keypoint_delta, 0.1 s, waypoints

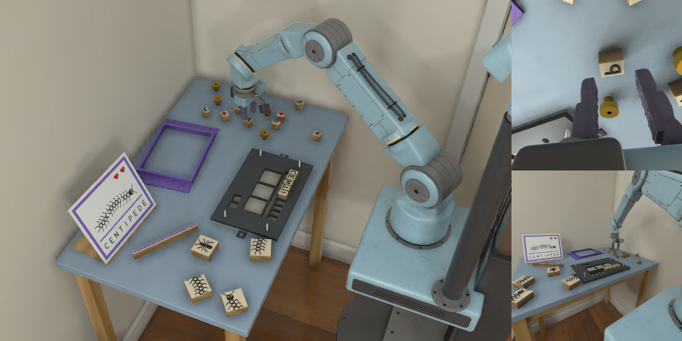R -32 1275 1471, 0 100 0, 62 0 79, 33. Base. Camera 1331, 0 72 70, 100 0 0

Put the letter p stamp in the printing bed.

R501518501500501501500500500 B500500500
